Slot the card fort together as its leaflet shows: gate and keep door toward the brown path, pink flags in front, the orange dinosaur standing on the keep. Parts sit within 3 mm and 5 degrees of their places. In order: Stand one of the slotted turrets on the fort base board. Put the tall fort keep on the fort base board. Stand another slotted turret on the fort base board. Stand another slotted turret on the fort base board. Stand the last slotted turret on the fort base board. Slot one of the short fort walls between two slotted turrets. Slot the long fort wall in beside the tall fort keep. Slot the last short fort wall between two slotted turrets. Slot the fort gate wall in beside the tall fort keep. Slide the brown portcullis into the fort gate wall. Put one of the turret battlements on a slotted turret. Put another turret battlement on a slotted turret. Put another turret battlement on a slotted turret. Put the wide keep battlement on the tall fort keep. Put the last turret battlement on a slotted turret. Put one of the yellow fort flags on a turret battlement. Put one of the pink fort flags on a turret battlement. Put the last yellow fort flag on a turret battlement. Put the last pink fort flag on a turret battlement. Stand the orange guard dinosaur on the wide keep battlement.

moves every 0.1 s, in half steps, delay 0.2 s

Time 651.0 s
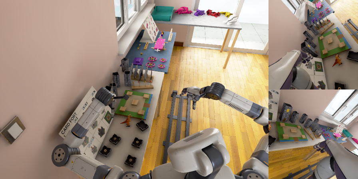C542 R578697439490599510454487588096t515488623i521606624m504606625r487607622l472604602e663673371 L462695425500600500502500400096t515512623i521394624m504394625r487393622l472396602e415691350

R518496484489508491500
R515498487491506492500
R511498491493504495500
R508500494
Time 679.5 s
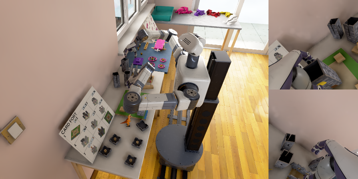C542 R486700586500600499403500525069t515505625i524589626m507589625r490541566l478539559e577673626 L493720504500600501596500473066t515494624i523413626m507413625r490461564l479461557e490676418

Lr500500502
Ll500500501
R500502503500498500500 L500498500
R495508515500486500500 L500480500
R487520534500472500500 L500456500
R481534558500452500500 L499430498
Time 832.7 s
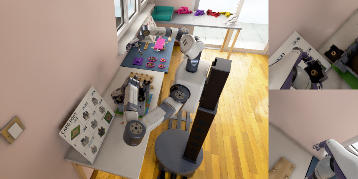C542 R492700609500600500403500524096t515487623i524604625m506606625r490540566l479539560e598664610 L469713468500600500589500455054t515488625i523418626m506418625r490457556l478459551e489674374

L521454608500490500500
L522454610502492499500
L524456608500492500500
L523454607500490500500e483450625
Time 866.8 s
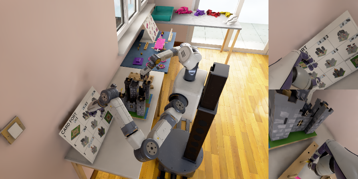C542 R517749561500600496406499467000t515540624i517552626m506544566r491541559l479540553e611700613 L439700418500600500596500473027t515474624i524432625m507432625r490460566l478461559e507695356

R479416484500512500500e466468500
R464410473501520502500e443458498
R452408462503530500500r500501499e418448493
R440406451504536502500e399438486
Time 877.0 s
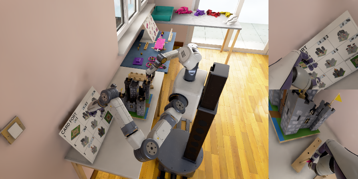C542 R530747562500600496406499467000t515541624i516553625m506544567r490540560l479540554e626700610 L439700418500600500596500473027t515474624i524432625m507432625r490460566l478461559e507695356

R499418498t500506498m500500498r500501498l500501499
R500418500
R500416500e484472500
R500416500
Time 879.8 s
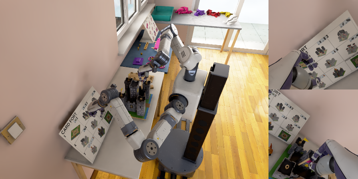C542 R507693482494600502407493535000t515541624i516553625m506544564r490542557l478541552e557635552 L439700418500600500596500473027t515474624i524432625m507432625r490460566l478461559e507695356

R499528498
R501510502500500500500
R500500500
hold
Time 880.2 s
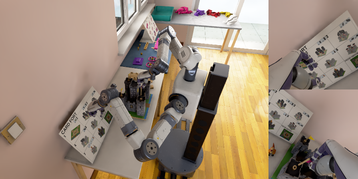C542 R507700480493600502407493536000t515541624i516553625m506544564r490542557l478541552e554636549 L439700418500600500596500473027t515474624i524432625m507432625r490460566l478461559e507695356

R500500500
R500508500
R500522500
R499532498500500497500
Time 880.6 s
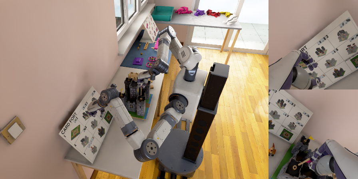C542 R507700480493600502407493537000t515541624i516553625m506544564r490542557l478541552e554636549 L439700418500600500596500473027t515474624i524432625m507432625r490460566l478461559e507695356

R500534497
R500526497
R502520499502500499500
R500512500
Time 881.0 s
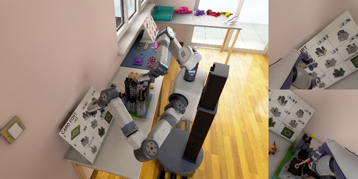C542 R507706479495600502407494537000t515541624i516553625m506544564r490542557l478541552e551638548 L439700418500600500596500473027t515474624i524432625m507432625r490460566l478461559e507695356

R498510501
R498508501
R500508500
hold
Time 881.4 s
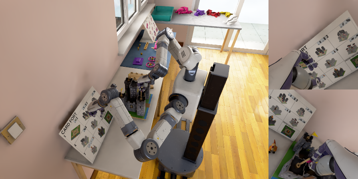C542 R507708480495600503407494537000t515541624i516553625m506544564r490542557l478541552e550639547 L439700418500600500596500473027t515474624i524432625m507432625r490460566l478461559e507695356

R500502500
hold
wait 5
R500506500
R500510500
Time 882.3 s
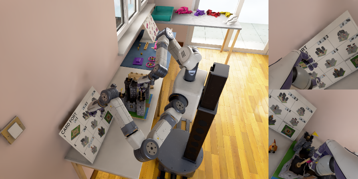C542 R507709480495600503407494537000t515541624i516553625m506544564r490542557l478541552e550639547 L439700418500600500596500473027t515474624i524432625m507432625r490460566l478461559e507695356

R500514500
R502512499t501504499i501495499
R502508499t500501500i500498500
Rt500499500i500501500
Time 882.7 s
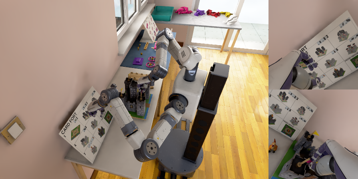C542 R507711480495600503407494537000t515541624i516553626m506544564r490542557l478541552e549640547 L439700418500600500596500473027t515474624i524432625m507432625r490460566l478461559e507695356

Rt500497500i500503500
Rt500495499i499505499
Rt500493500i499508500m500498503r500500503l501498502
Ri499506500m500499507r500499504l501498503
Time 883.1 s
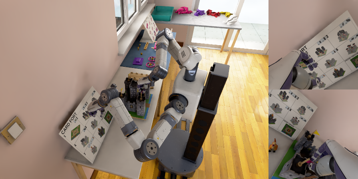C542 R507711480495600503407494537000t515537624i516556625m506544564r490542557l478541552e549640547 L439700418500600500596500473027t515474624i524432625m507432625r490460566l478461559e507695356

Rl501498503
Rm500500504r500498504l500500505
Rm500500502l500500503
Rm500500502r500500502l500500503
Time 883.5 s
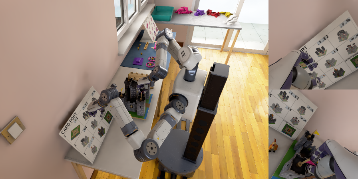C542 R507711479495600503407494537005t515532624i515562625m507543571r490540562l479539556e549640547 L439700418500600500596500473027t515474624i524432625m507432625r490460566l478461559e507695356

Rm500500502r500500502
R500498500e506494498
R500490500m500501502r500500502
R500480500
R500472500
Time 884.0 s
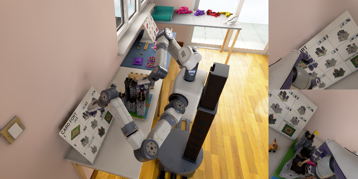C542 R507711479495600503407494537006t515532624i515562625m507543573r491539565l479539559e550639547 L439700418500600500596500473027t515474624i524432625m507432625r490460566l478461559e507695356

R500470500
R500468500
R498472501
R500482500
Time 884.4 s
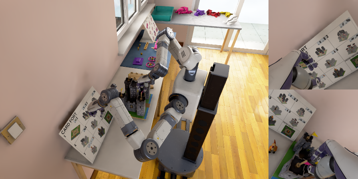C542 R507706479495600503407494537006t515532624i515562625m507544574r491540566l479539559e552638548 L439700418500600500596500473027t515474624i524432625m507432625r490460566l478461559e507695356

R500494500
hold
hold
R500480503 L513510510500510500500
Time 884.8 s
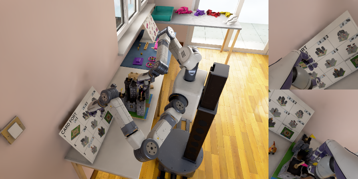C542 R507703479495600503407494537006t515532624i515562625m507544574r491540566l479539559e553637548 L439700418500600500596500473027t515474624i524432625m507432625r490460566l478461559e507695356

R498460513t501494500i500506500 L529520522500522500500
R492450541t501482500i500518500 L551532535500536500500
R486458573t500471500i499528500 L564540545500548500500
R481476601499500498500t500469500i500531500e534514589 L575550554500558500500
R478496613t500475499i500524499e535524596 L577552560502560499500
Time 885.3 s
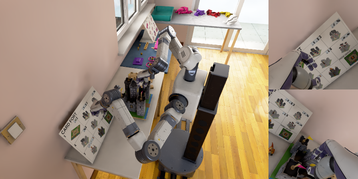C542 R506696484495600503407494537024t515520625i515574626m507544575r491540566l479539559e556637555 L446705423500600500590500457027t515474624i524432625m507432625r490460566l478461559e511698354

R478508619499500498500t500484498i501514497e536534598 L580554560502562499500
R478510619499500498500e538540594 L582554559502562499500
R476510620e543542587 L580554558502562499500
R478508619500500497500 L580552558502560499500
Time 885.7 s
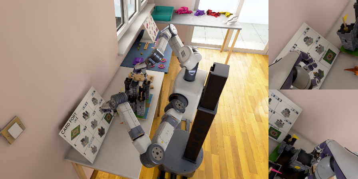C542 R502695506496600502407496536069t515489623i515602625m507544575r491540566l479539559e563643574 L461715434500600500566500425027t515474624i524432625m507432625r490460566l478461559e516701351

R478508619 L576552556502558499500
R476508620 L570546551500554500500
R476508620500500500500 L555538540500542500500
R476510620499500498500e545544553 L539526527502530499500
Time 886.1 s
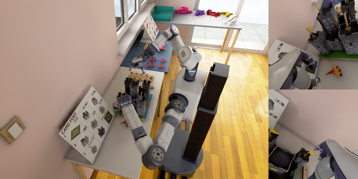C542 R497696529498600502407497536070t515488623i516601625m507544575r491540566l479539559e572652589 L476725445500600500532500405027t515474624i524432625m507432625r490460566l478461559e515701351

R478508616e543540545 L520512514502516499500
R476508617e541538539
R478508619500502500500
R478508619499502498500
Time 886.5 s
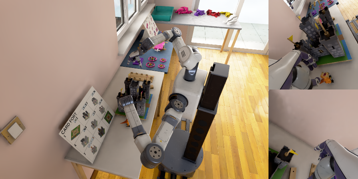C542 R492698552498600501407498536070t515488623i516601625m507544575r491540566l479539559e580661599 L483729450500600500514500401027t515474624i524432625m507432625r490460566l478461559e514700352

R478508613
R480508603
R483506582502500499500
R490504556
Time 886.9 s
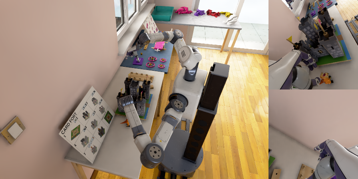C542 R488700575499600500407500537070t515488623i516601625m507544575r491540566l479539559e585668604 L483729450500600500514500401027t515474624i524432625m507432625r490460566l478461559e514700352

R495502528
R498500510
hold
hold
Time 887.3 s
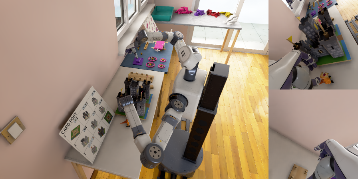C542 R486700585500600500407500537070t515488623i516601625m507544575r491540566l479539559e585670605 L483729450500600500514500401027t515474624i524432625m507432625r490460566l478461559e514700352

hold
L499516498
L499534498
L500548497
R500500500 L500548497t500495500i500503501m500506500
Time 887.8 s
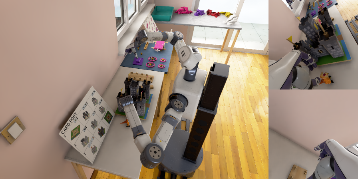C542 R486700585500600500407500537070t515488623i516601625m507544575r491540566l479539559e585670605 L483731450500600500514500401027t515474624i524432625m507432625r490460566l478461559e515701352

L500546500
L500538500500498500500t500495500i500505500m500506500
L500526500t500496500i500506500m500506500
L500514500t499496500i500506500m500506500
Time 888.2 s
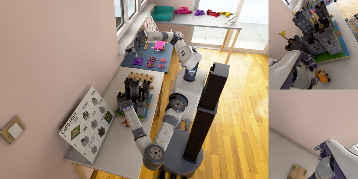C542 R486700585500600500407500537070t515488623i516601625m507544575r491540566l479539559e585670605 L483740450500600500514500401019t515470624i524434626m507438626r490460566l478461559e516702351

Lt499496500i500506500m500506500
L500502500t500496500i500506500m500506500
Lt500495500i500506500m500506500
Lt500500499i500507500
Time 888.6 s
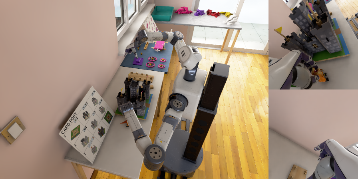C542 R486700585500600500407500537070t515488623i516601625m507544575r491540566l479539559e585670605 L483743450500600500515500401007t515465625i524442626m507445626r490460566l478461559e516702351

Lt500496498i499503498m499502498
L500502500t501490497i498504497m499503497r500500498l501499498
Lt501491498i499501498m500501499r500500497
Li499503499r500500497l501500497
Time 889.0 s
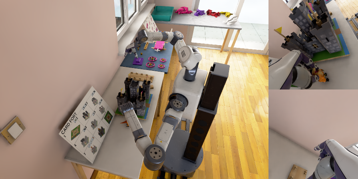C542 R486700585500600500407500537070t515488623i516601625m507544575r491540566l479539559e585670605 L483743450500600500515500401003t514466624i524446626m506449625r490460566l478461559e517702351

Lt501495498i499505498r500500497l500500498
L500502500t501495499r500500497l500500498
hold
Lr500499498l500499498
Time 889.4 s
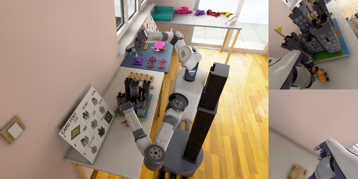C542 R486700585500600500407500537070t515488623i516601625m507544575r491540566l479539559e585670605 L483743450500600500515500401002t515463624i524444625m506449625r490460561l479460555e517702351

Lt501494498i498506498
Lt501493497r500499498l500499498
Lt501492497r499499498l500499498
Li499507498r499499498
Lr500499498l500499498
L500490500r500499498
L500470500
L500444500t501495499i498505498m500499500
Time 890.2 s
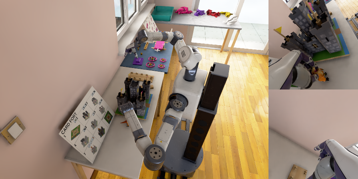C542 R486700585500600500407500537070t515488623i516601625m507544575r491540566l479539559e585670605 L483743450500600500515500401001t515463624i525444626m506449625r490458557l478458551e517702351

L500426500t502495499r500500501l501501501
L498418501m500500499
L498416501m500501500r500500502l500501502
L500416503
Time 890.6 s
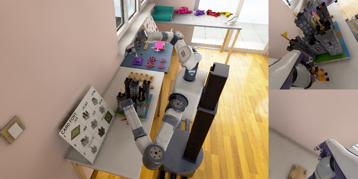C542 R486700585500600500407500537070t515488623i516601625m507544575r491540566l479539559e585670605 L483732450500600500515500401002t514463624i524444626m506448625r490458557l479459551e515700352

L502418509
L505416522500504500500
L508416538499508498500e449456538
Re503494497 L514420559499514498500
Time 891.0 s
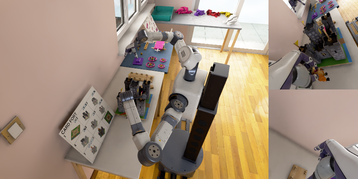C542 R486700585500600500407500537070t515488623i516601625m507544575r491540566l479539559e585670605 L483716451500600500515500401002t515463624i524444626m506449625r490458558l478459553e508697356

L518424577500516500500
L522430591500518500500
L524432596500520500500
L523432598500520500500
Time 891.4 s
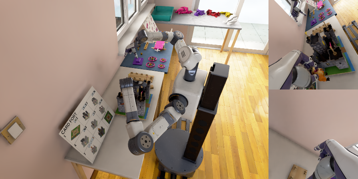C542 R486700585500600500407500537070t515488623i516601625m507544575r491540566l479539559e586669604 L486700463500600500505500400002t515463624i524444626m506449625r490458558l478459553e496685368

L523430598500520500500e454432594
L525430597500520500500e464432596
L525430597500520500500e472436600
L524450593503518500500t502494498i499506498e477452596
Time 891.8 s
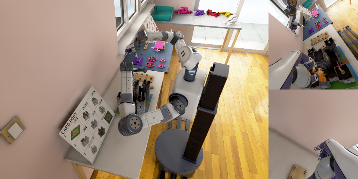C542 R486700585500600500407500537070t515488623i516601625m507544575r491540566l479539559e586669604 L491687482500600499492499400002t515463624i524444626m506449625r490458558l478459553e486671387

L520482585503516500500m500499500e481470582
L515516564502514499500e484492555
L509536535
L502534512m500501500
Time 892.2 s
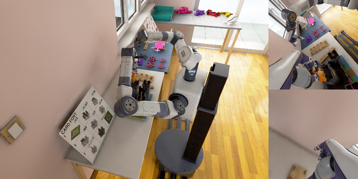C542 R486700585500600500407500537070t515488623i516601625m507544575r491540566l479539559e586669604 L495679499500600500480500402002t515463624i524444626m506448625r490458558l478459553e482664403

Lt502495499
L500506497
hold
L500500500
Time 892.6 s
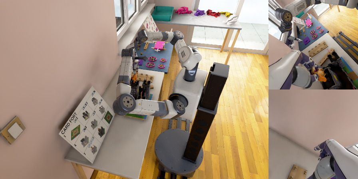C542 R486700585500600500407500537070t515488623i516601625m507544575r491540566l479539559e586669604 L496684502501600500477500403002t515463624i524444626m506449625r490458558l478459553e481666404

hold
hold
L499502498503494503500
L499506498502488506500
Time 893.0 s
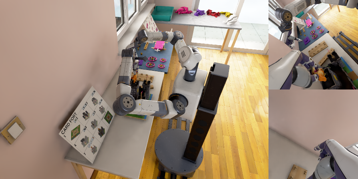C542 R486700585500600500407500537070t515488623i516601625m507544575r491540566l479539559e586669604 L496684502501600500477500403002t515463624i524444626m506449625r490458558l478459553e481666404

L499510498502484506500
L499512498502484506500
L499516498503488503500
L499518498
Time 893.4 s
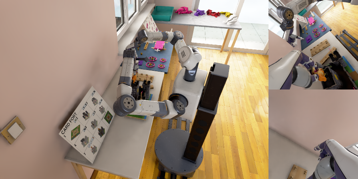C542 R486700585500600500407500537070t515488623i516601625m507544575r491540566l479539559e586669604 L495685502497600501485501401002t515463624i524444626m506449625r490458558l478459553e482665401

L500518500
L500514500
L500510500
L500508500
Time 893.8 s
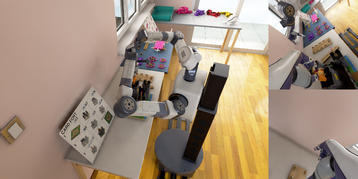C542 R486700585500600500407500537070t515488623i516601625m507544575r491540566l479539559e586669604 L495689502496600502489502401002t515463624i524444626m506449625r490458558l478459553e482667400

L500508500
L500508500
hold
Lt502494498i498507498
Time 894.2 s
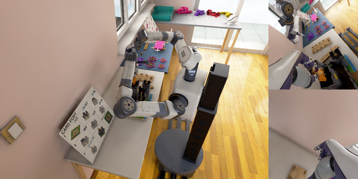C542 R486700585500600500407500537070t515488623i516601625m507544575r491540566l479539559e586669604 L495690502496600502489502401002t515463624i524444626m506449625r490458558l478459553e481667400

Lt502493498r500500499l501500499
Lt502492497i498507497
Lr500499498l500499499
L500494500l500499499
L500480500
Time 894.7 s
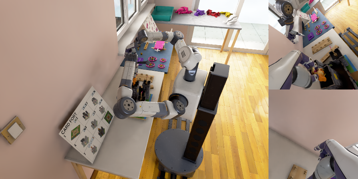C542 R486700585500600500407500537070t515488623i516601625m507544575r491540566l479539559e586669604 L495690502496600502489502401001t515463624i524444625m506449625r490457557l478459552e481667400

L500470500t502494499e507482505
L500466500t502495499i499506498m500499500r500501500
L500474500r500501501l500501501
L500486500
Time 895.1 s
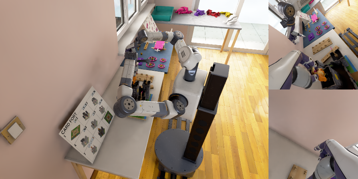C542 R486700585500600500407500537070t515488623i516601625m507544575r491540566l479539559e586669604 L495686502496600502489502401002t514463624i524444625m506449625r490457556l478458551e482665400

Lr500500501
hold
hold
L500510500500498503500
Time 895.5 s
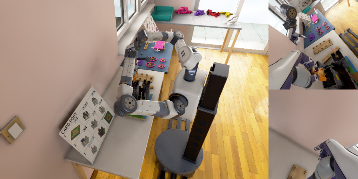C542 R486700585500600500407500537070t515488623i516601625m507544575r491540566l479539559e586669604 L495684502496600502489502401002t514463624i524444625m506448625r490458558l478459552e482664401

L501520502500496503500
L501524502
L500522500500498500500
L499516498
L500512500
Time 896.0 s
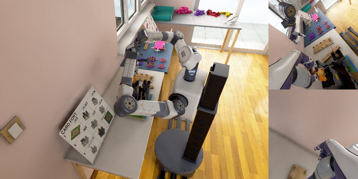C542 R486700585500600500407500537070t515488623i516601625m507544575r491540566l479539559e586669604 L495687502495600502491501400002t514463624i524444625m506448625r490458558l478459552e482665400

L501508502
L501508502
L500506500
L499506498
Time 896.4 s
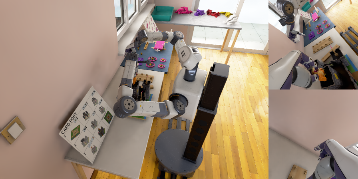C542 R486700585500600500407500537070t515488623i516601625m507544575r491540566l479539559e586669604 L495690502495600502491501400002t514463624i524444625m506448625r490458558l478459552e482666400

Lt503494498i498506498m500501500
Lt503493498
Lt503492498i498507498m500502500r499500499
L500504500m500501499l501499499
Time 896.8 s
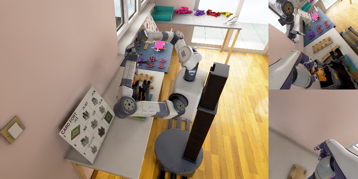C542 R486700585500600500407500537070t515488623i516601625m507544575r491540566l479539559e586669604 L495690502495600502491501400002t515463624i524444626m506448625r490458558l478459552e482666400

Lr500499498
Lt502496499i499504499r500499500l500500499
Lt500500499i500500499m500500501r500500501l500501501
Lt500502500i500498500m500498501
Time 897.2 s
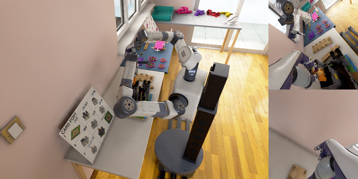C542 R486700585500600500407500537070t515488623i516601625m507544575r491540566l479539559e586669604 L495690502495600502491502400002t515463624i524444626m506448625r490457556l478458551e482666400

Lt500504500i500496500m500495500l500500501
Lt500511501i500490500m500484500r500500502l500500502
Lt501512500i500489499m500485499r500502504l501502503
Lt501506500i500493500m500490500r500500504l501502503
